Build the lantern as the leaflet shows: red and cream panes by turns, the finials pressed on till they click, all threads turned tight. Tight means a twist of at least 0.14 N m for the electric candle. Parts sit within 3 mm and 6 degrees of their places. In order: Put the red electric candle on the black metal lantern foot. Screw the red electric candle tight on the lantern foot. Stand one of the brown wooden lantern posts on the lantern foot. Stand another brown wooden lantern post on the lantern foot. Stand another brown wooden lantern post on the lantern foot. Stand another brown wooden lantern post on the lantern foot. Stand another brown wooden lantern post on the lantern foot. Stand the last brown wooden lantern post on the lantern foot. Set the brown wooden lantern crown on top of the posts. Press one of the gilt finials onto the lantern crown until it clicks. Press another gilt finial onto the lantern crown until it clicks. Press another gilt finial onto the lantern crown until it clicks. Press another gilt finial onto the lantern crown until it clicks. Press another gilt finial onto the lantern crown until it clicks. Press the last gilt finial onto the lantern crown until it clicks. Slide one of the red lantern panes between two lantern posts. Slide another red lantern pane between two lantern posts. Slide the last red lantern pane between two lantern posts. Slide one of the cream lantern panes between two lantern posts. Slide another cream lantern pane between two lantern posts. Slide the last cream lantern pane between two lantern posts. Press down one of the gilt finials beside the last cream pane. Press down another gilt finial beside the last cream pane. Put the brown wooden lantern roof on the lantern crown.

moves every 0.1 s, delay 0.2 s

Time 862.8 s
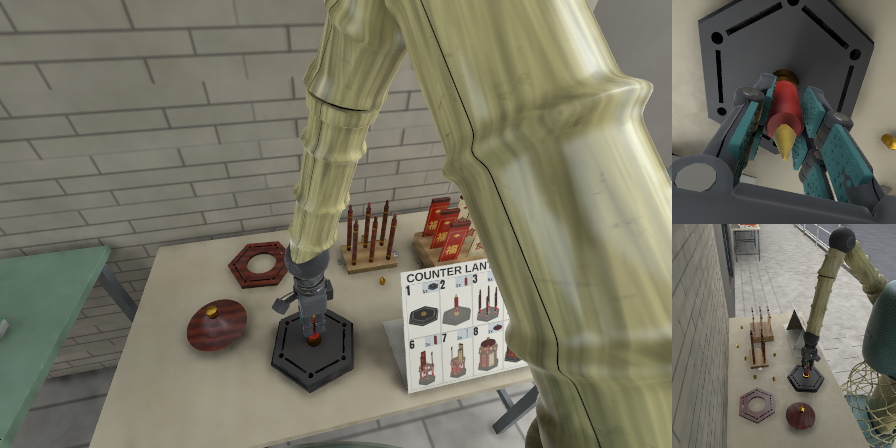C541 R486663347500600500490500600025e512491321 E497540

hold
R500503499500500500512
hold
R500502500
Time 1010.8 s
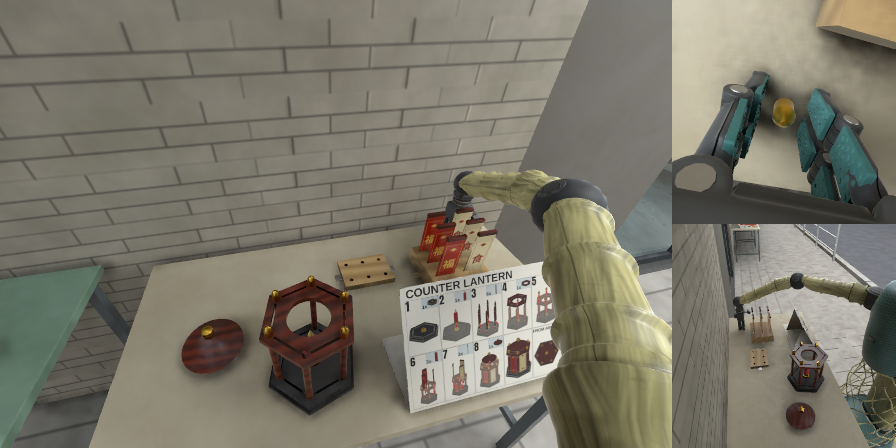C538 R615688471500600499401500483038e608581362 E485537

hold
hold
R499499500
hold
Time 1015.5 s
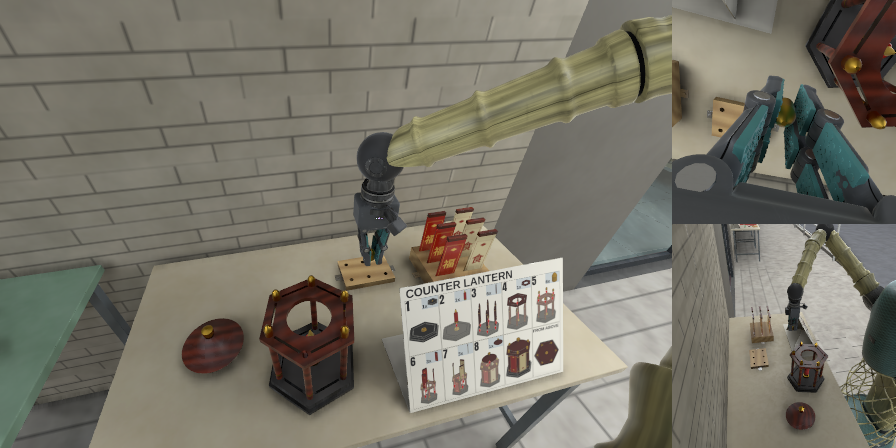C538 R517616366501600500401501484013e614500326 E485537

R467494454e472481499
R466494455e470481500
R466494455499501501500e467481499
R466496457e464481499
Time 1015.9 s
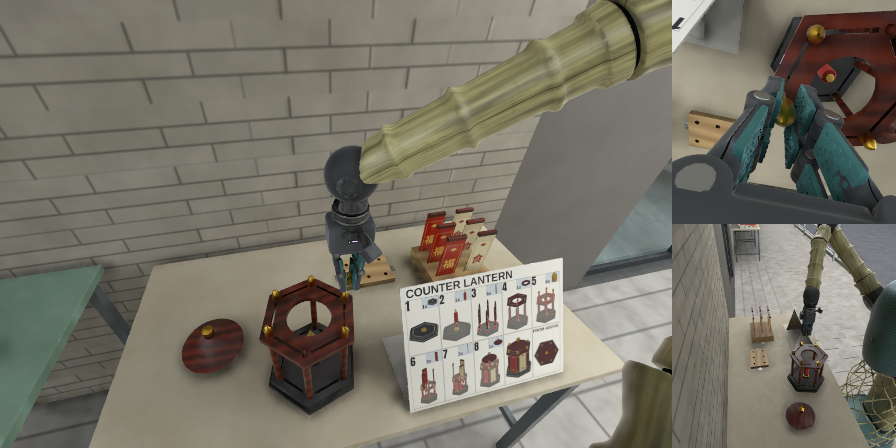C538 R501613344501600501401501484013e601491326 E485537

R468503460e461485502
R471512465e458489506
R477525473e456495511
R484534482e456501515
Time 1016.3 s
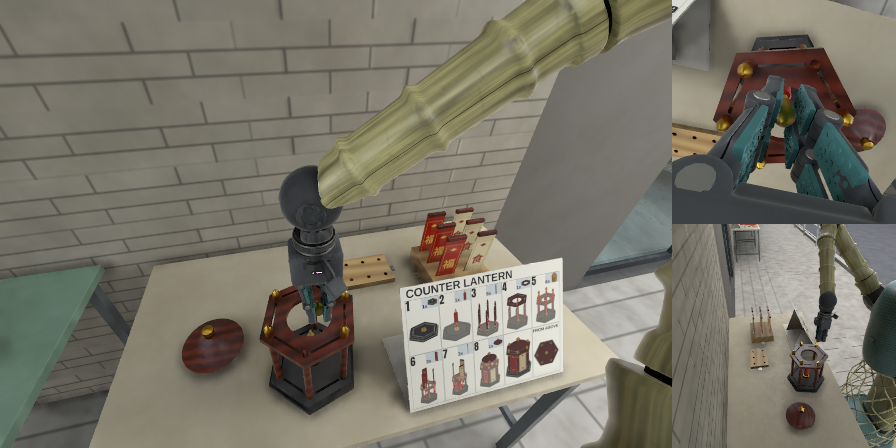C538 R489614329501600501401501485013e583483326 E485537

R491533490e466505515
R496526496e476506512
R498514499e488504506
Re496501502
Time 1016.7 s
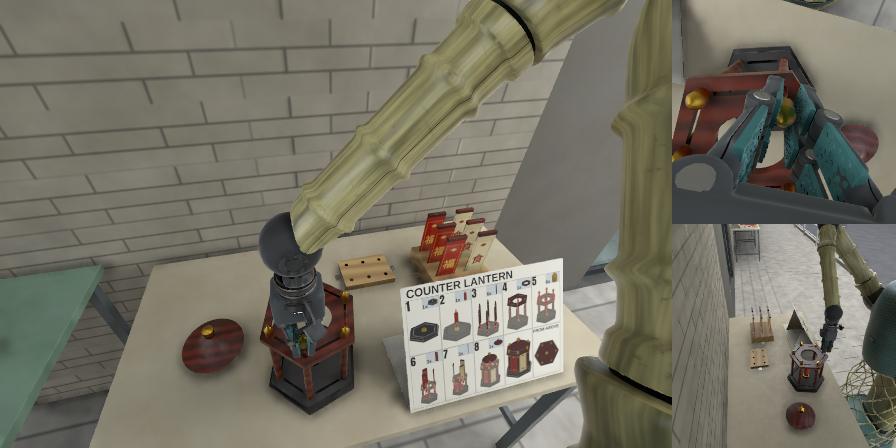C538 R484628324500600500401500485013e568484332 E485537

hold
hold
hold
hold
R501500500
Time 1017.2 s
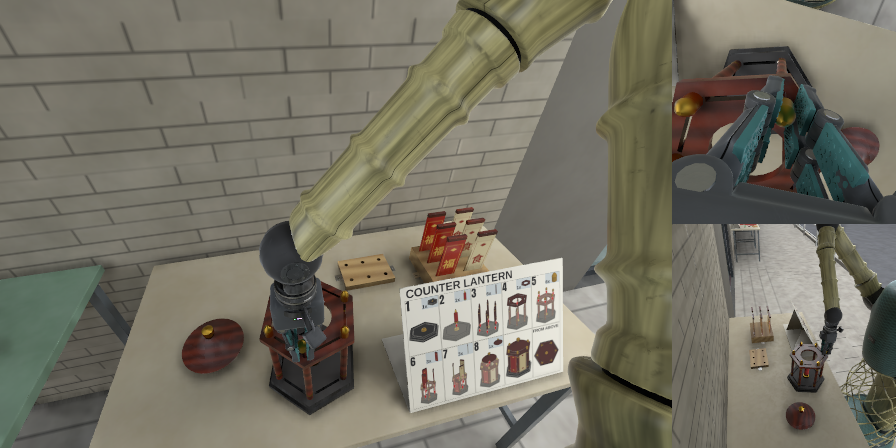C538 R484629324500600500401500485013e567484332 E485537

R502501500
hold
hold
hold
R500506500
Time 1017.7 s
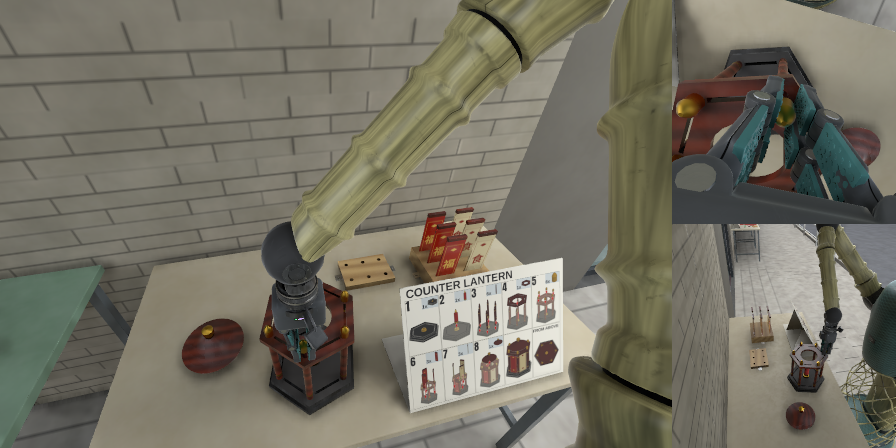C538 R485629324500600500401500485013e567484332 E485537

R500512500499500499500
R500513500
R499512500
R500511499
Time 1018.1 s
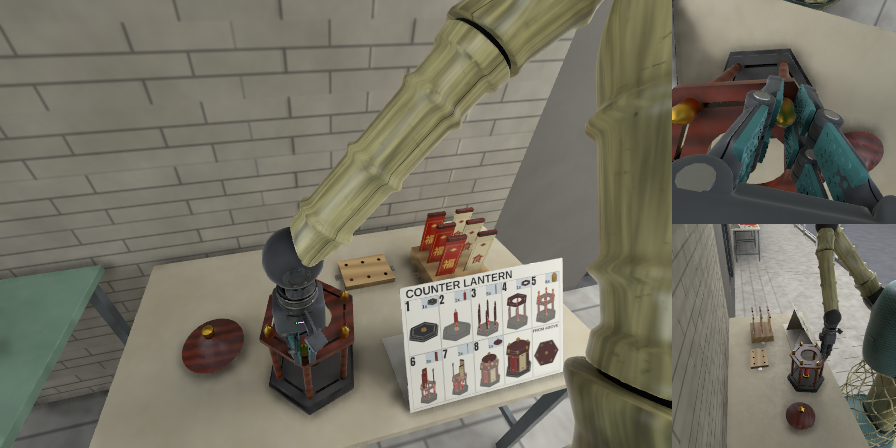C538 R485634324501600499401501485013e564486334 E485537

R500509499
R500509500
hold
R500503500
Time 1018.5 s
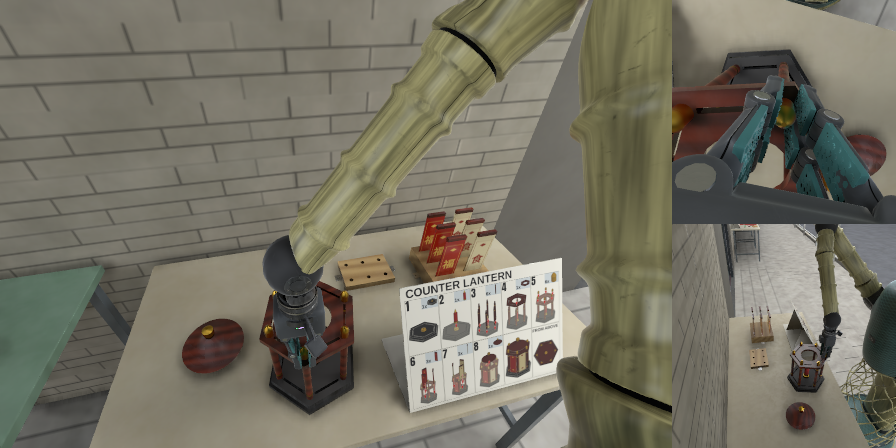C538 R485636324501600500401501485014e560486335 E485537

R500498500e506502501
R500496500e508502501
R500494500
hold
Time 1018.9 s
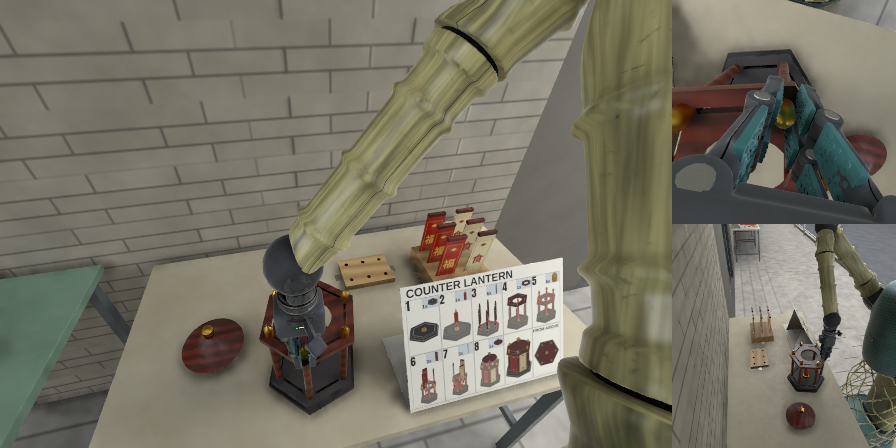C538 R485635324501600499401501485013e562486335 E485537

hold
hold
hold
R500501499
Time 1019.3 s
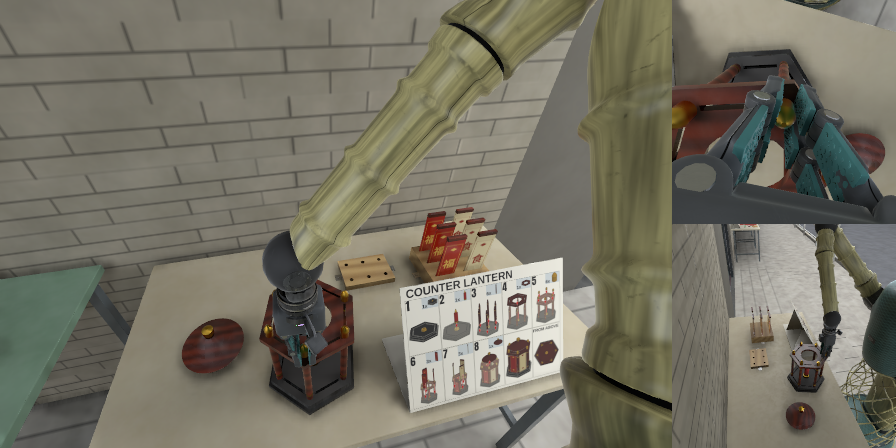C538 R485634324501600499401501485013e563486334 E485537

R500503499500500500514
hold
hold
hold
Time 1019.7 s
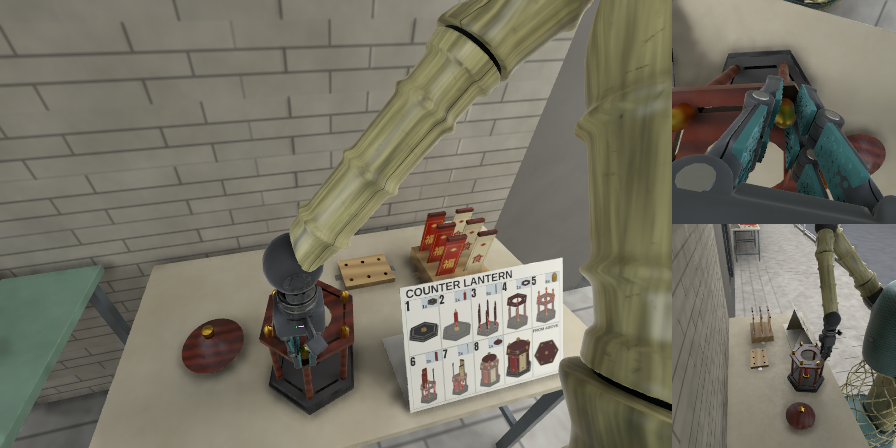C538 R485635324501600499401501485027e562486335 E485537

R500498500
R500491500
R500484500
R499483499e515497494
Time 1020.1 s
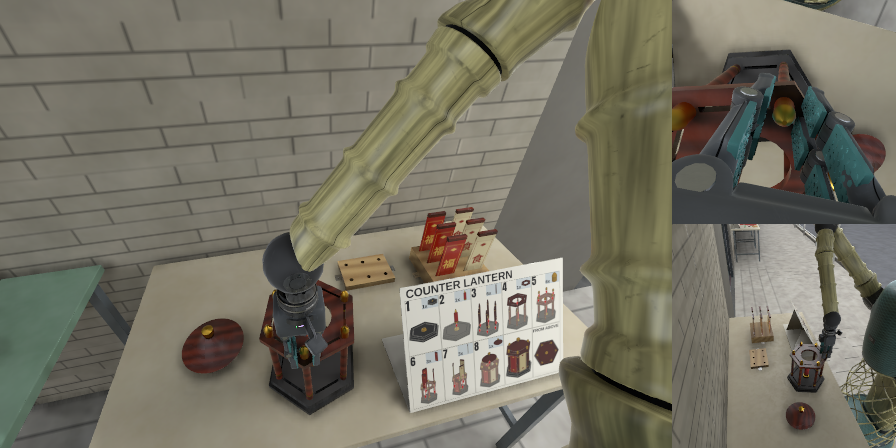C538 R485633324501600499401501485028e564485334 E485537

R499486499e513498496
R499492500
R500498500500500500500
hold
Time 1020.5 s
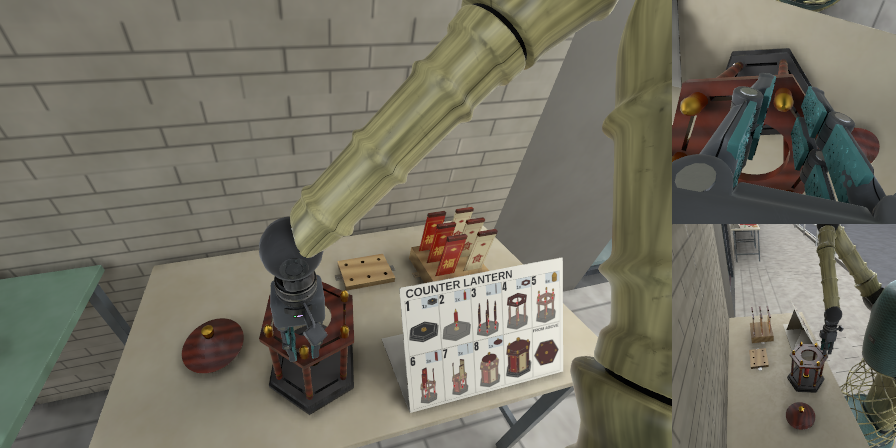C538 R485627324501600499401500485028e568484331 E485537

R500500500500500500472
hold
hold
hold
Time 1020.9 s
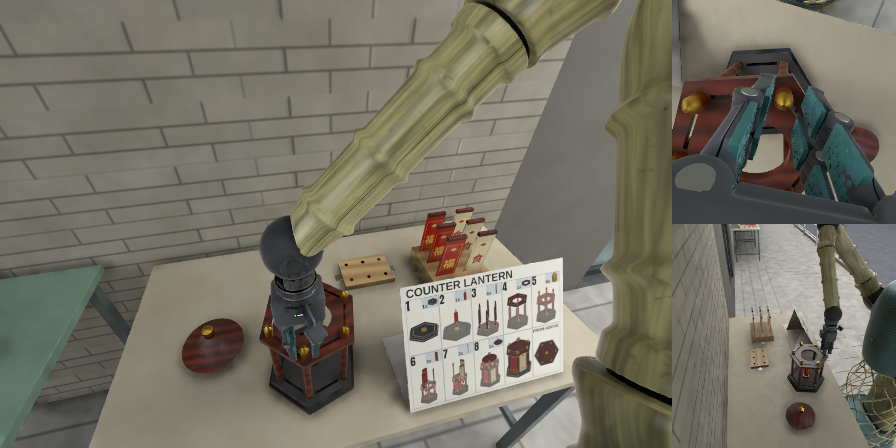C538 R485627324500600499401500485011e569484331 E485537

R500501500
R500505500
R500510500
R499512500
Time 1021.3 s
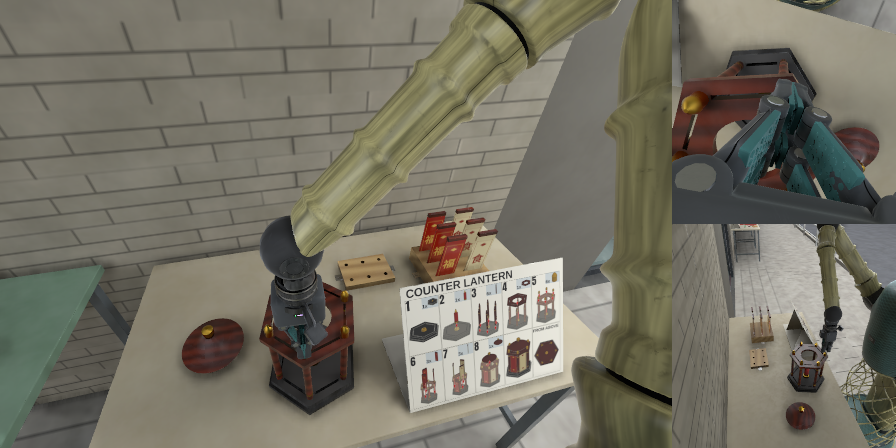C538 R485628324500600499401500485000e568484332 E485537

R499512500
R501512500e492505506
R501511500
R500506501
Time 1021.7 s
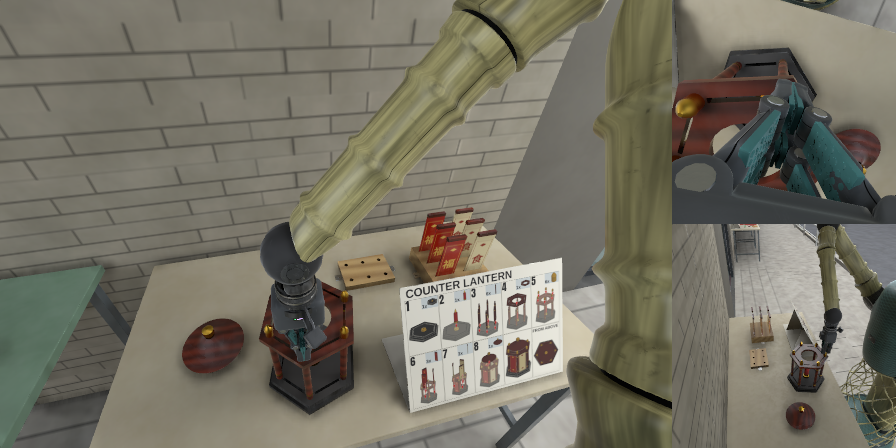C538 R485630325500600500401500485000e566484333 E485537

R500500500
R500495500
R500492500500500500528
hold
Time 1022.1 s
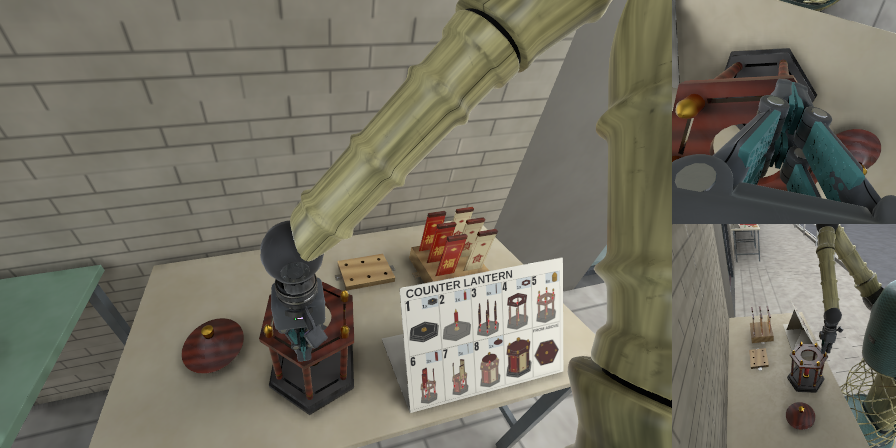C538 R485629324501600499401500485000e567484332 E485537

hold
hold
hold
hold
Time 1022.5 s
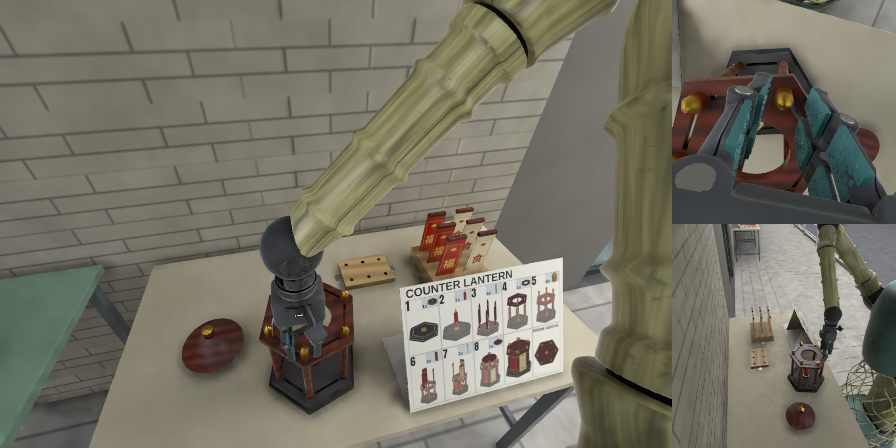C538 R485627324500600499401500485034e568484331 E485537

R500501499
R500509500e494503505
R500517500e487505508
R499517500e485504507
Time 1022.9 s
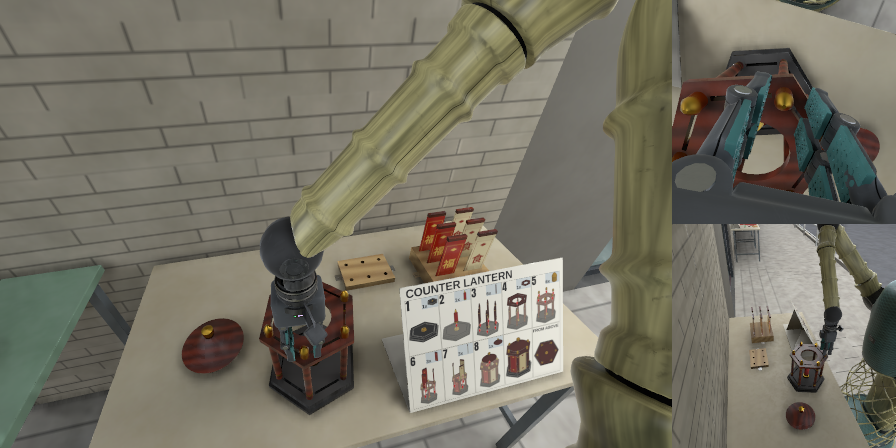C538 R485629324500600499401500485034e567484332 E485537

R499512500e489503505
R500506499e495502502
Re498500500
hold
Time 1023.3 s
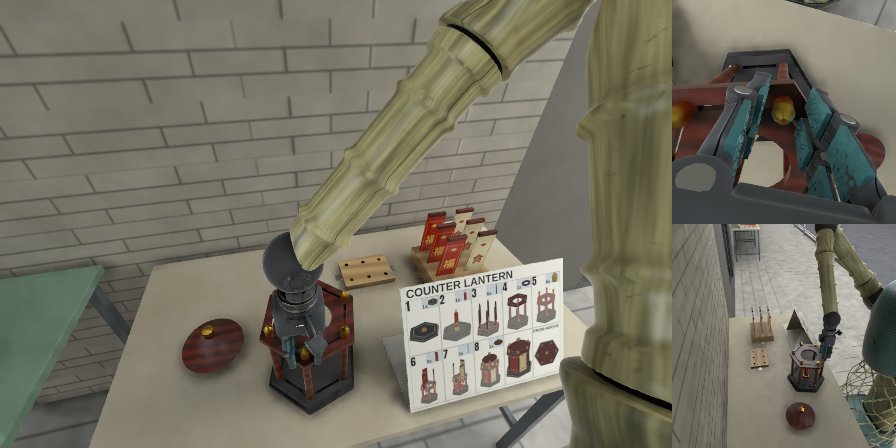C538 R485635324500600499401500485034e562486335 E485537

R499500500500500500466
hold
hold
hold
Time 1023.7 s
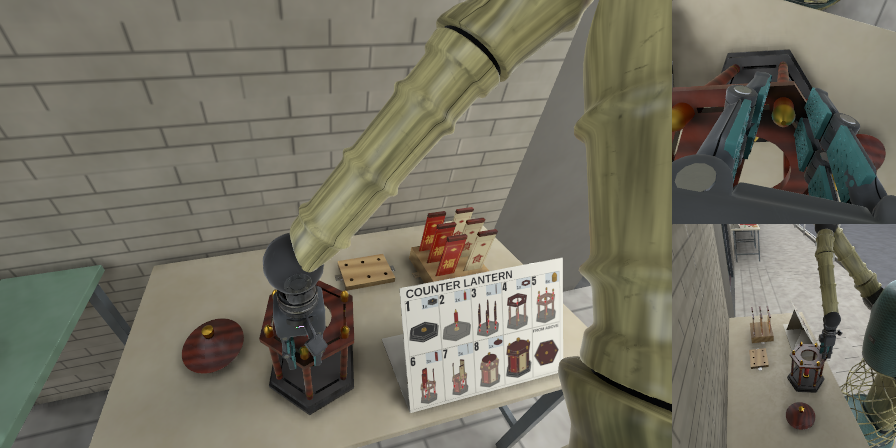C538 R485635324500600499401500485034e562486335 E485537

R501499500
hold
hold
hold
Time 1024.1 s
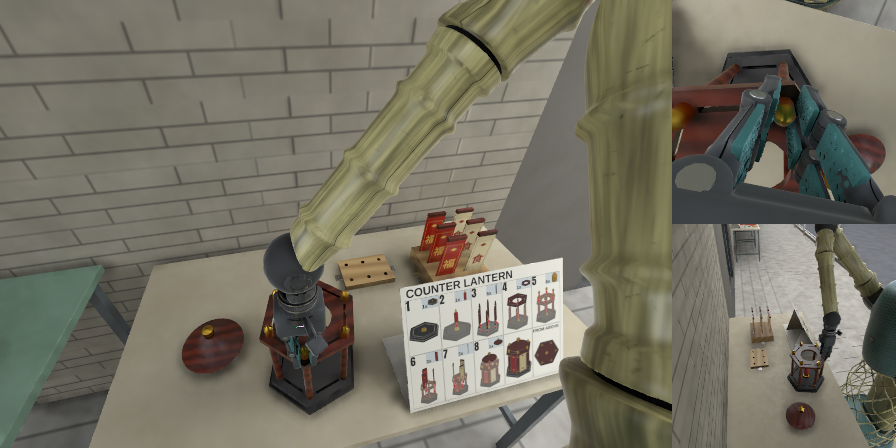C538 R485635324500600499401500485014e562486335 E485537

hold
R499498500
R499497500
hold
hold
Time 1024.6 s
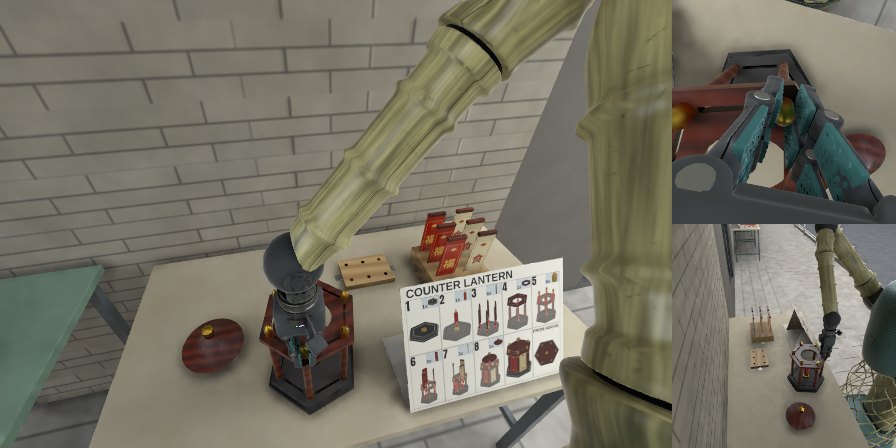C538 R485634324501600499401500485014e562486334 E485537

hold
R500501499
R500502499500500500518
hold
R500500500
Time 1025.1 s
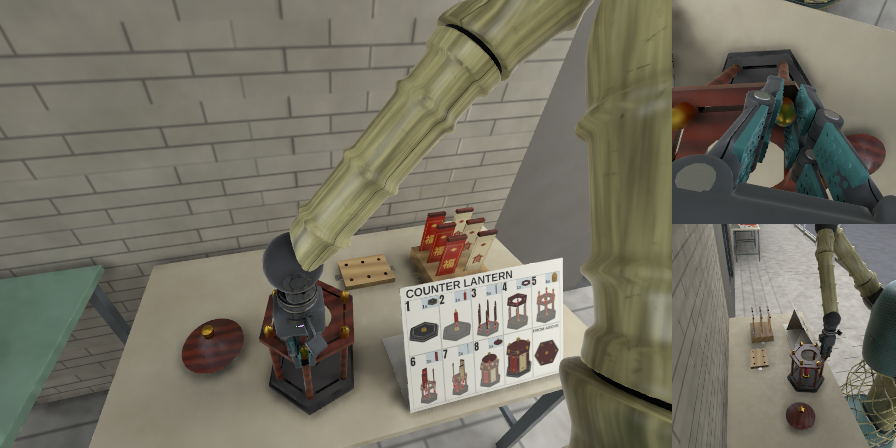C538 R485635324501600499401501485022e562486334 E485537

hold
hold
hold
R499483500500501500500e514495493
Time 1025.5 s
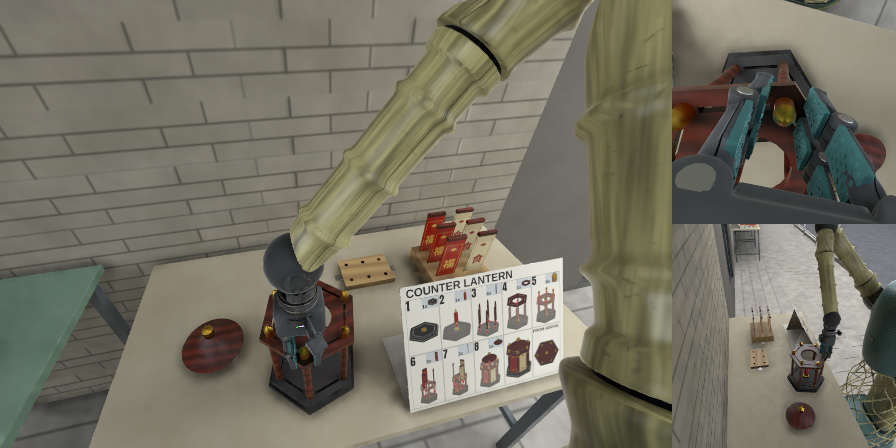C538 R485635324501600499401500485032e562486334 E485537

R500466500500503500500e529490485
R505458503501508500500e537489479
R509458508500511500503e539490477
R517464516500513500500e543494479
